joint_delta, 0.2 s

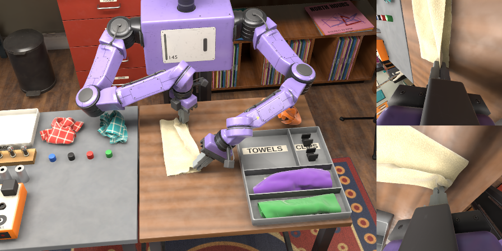R joints 64 27 111 126 -49 -142 -163, 326 -36 30, 0 1 -100, -77 -64 -1, 2. L joints 75 31 103 85 -57 -75 -117, 544 -6 30, 1 -62 -78, 9 78 -62, 6. Torso joints 618. Base. Camera 1461 -80 1177, -69 4 -72, 8 100 -2

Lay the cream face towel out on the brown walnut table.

R490491498493489497489501 L482510509501507515474499 B500500500
